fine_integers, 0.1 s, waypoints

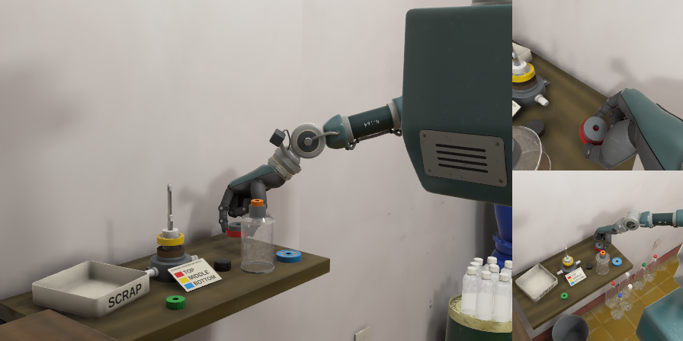R 607 -88 51, -12 38 -92, 95 32 1, 26, tips 16 19 124, 16 75 125, 6 45 63, -10 42 56, -22 42 51. Base. Camera -334 798 412, 70 -69 -19, -70 -71 0
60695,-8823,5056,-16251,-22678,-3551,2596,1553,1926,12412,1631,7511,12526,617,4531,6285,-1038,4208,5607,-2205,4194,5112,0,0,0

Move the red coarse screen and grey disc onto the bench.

60715,-8940,2873,-16386,-22679,-3561,1078,1701,4241,11846,1834,5191,11916,619,4459,6246,-1056,4226,5571,-2168,4197,5126,-8,-19,-5
